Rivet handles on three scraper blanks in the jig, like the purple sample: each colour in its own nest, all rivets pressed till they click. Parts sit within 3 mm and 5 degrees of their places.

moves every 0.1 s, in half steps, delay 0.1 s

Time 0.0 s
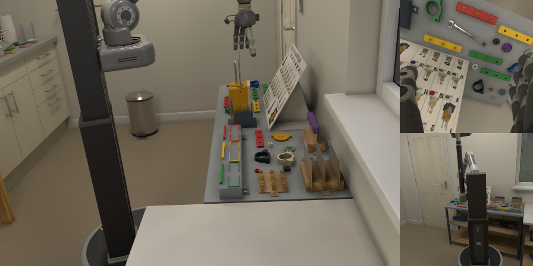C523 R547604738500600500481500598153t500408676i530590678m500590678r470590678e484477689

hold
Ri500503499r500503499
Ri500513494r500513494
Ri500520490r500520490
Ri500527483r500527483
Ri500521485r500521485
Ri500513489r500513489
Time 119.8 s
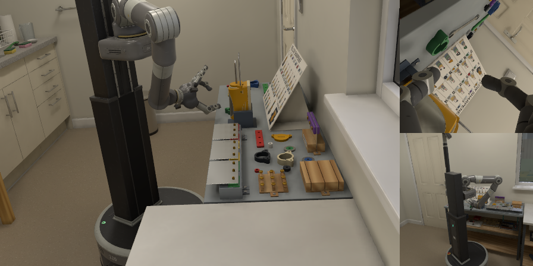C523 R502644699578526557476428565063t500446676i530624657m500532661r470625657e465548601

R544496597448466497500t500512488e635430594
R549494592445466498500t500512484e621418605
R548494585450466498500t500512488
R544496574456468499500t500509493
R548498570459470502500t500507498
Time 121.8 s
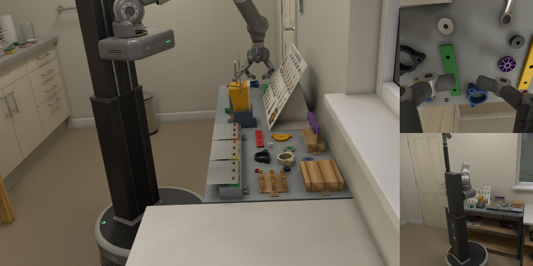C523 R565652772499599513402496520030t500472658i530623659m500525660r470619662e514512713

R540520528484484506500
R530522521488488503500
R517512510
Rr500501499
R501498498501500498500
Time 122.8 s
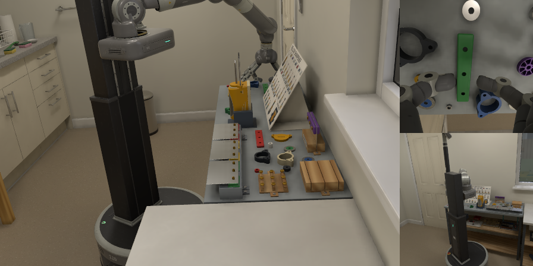C523 R573658778494600501401494509030t500472658i530623659m500525660r470625657e514533727

R502550501
R500538500
R501524498
R502510501
R498506499
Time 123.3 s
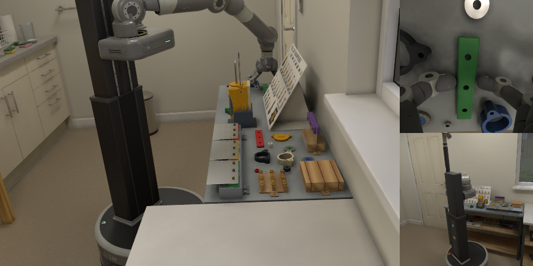C523 R574669778494600501401494510029t500473657i530623659m500525660r470625657e513543728

R498506499
Rt500498502
Rt500502502m500496500
Rt500503502
Rm500495500
Rt500502500i500501499m500494498r500499501
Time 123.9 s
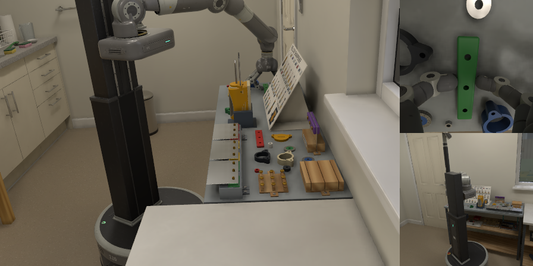C523 R574669778495600501401495510025t500475657i530623659m500523660r470625657e513543729

Rt500510495i500498502m500481490r500495504
Rt500517491i500495504m500471481r500493506
R496504500t500519489i500492507m500469478r500493506
R496498500t500521489i500491507m500468480r500492506
R496490498i500493505r500492506
R497472492499504502500r500492506
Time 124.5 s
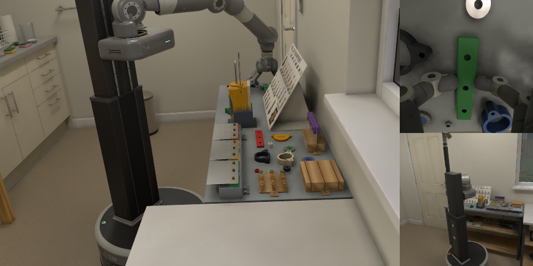C523 R574669778495600501401495509022t500476656i530615665m500521658r470618663e513543729

R498452481500512500500t500521488i500496503r500492505
R499432466500526500500i500496503r500492505
R499420451499536502500
R499414442499542502500i500499500m500467479r500494503
R496414438499546502500
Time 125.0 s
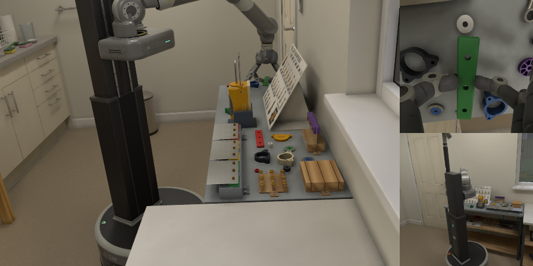C523 R573655771495600501404494527021t500477657i530607671m500521659r470605672e514526723

R495414436499548502500
R498416435499548502500i500496502r500496502
R498418435499548502500i500493504r500496502
R497420432499548502500
R497424428497548501500i500495502r500497501
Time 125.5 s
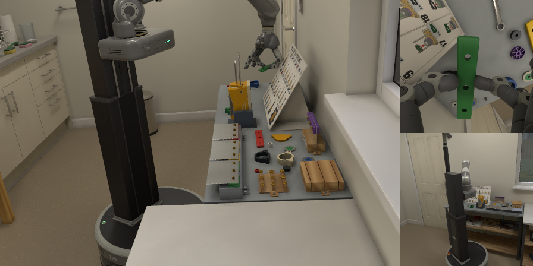C523 R573632753496600504426494567021t500477657i530603672m500521659r470598675e510501711

R495430422499546502500
R496436416499542502500i500497501e468444469
R499442411498540504500t500521487i500496502
R497450410499538502500
R497458405499536502500
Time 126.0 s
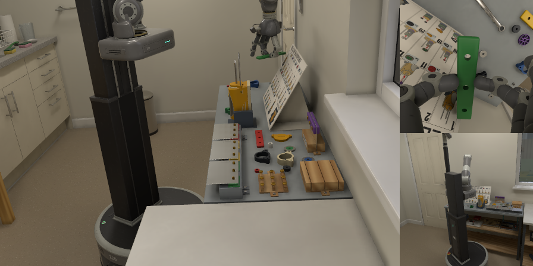C523 R572613731497600505461495592021t500477657i530597675m500521659r470595676e501483701

R496464403499532502500
R497470401499530502500
R496478398497528501500
R497482396497524501500
R496488398500522500500
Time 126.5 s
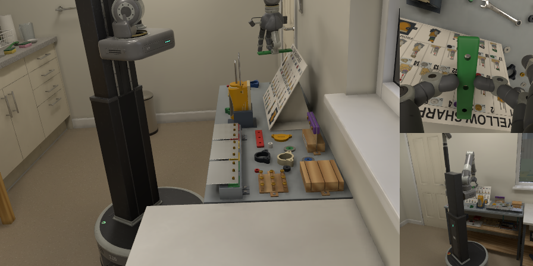C523 R571604704498600505492495600021t500477657i530595677m500521659r470595676e494475689

R497492396500522500500
R498496394499518502500
R497500396499516502500
R494504397498516499500e499504466
R492506396498516499500e498506468
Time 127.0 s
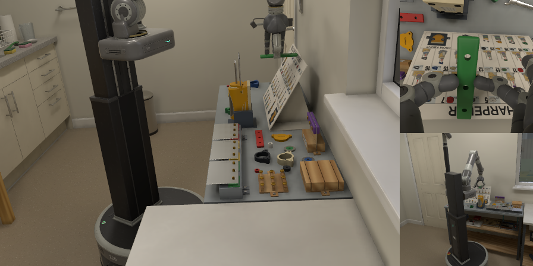C523 R571602678498600505509495599021t500477657i530595677m500521659r470595676e492474677

R488508396498518499500e500508462
R486512396498520499500e499510460
R481516397500520500500e499512460
R477516400500522500500
R474516401498524499500
